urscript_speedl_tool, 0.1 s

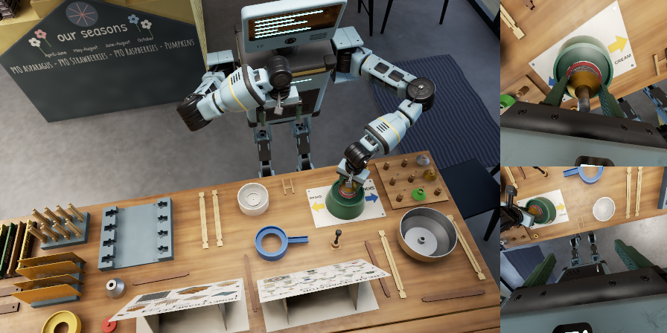R 20 975 845, 0 100 0, -99 0 -15, 110. L 285 1329 785, -1 100 0, -81 -1 58, 57. Base. Camera 1469, -7 83 56, 100 8 0

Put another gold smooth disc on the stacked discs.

speedl(in_tool([0.000, 0.000, 0.000, 0.00, 0.00, 0.00]), a=5) # right
rq_move(0) # right
speedl(in_tool([-0.002, 0.002, 0.004, 0.00, 0.00, 0.00]), a=5) # left
rq_move(98) # left
set_base([0.000, 0.000, 0.00])
